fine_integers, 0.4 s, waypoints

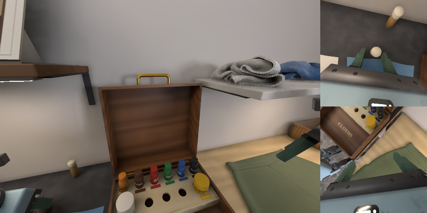R 350 -336 179, 21 40 -89, 88 -47 -1, 110. L 463 293 47, 50 1 -87, 4 -100 1, 47. Base. Head -9 20. Camera 238 -14 395, 93 -14 -34, -15 -99 0
35027,-33577,17869,-24383,-14546,-5773,11000,46323,29275,4669,-30315,-574,-8074,4679,0,0,0,-1493,3501

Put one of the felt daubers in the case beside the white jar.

35036,-33598,17861,-24383,-14546,-5778,11000,46538,29081,4247,-30311,-563,-8086,4279,0,0,0,-1494,3500
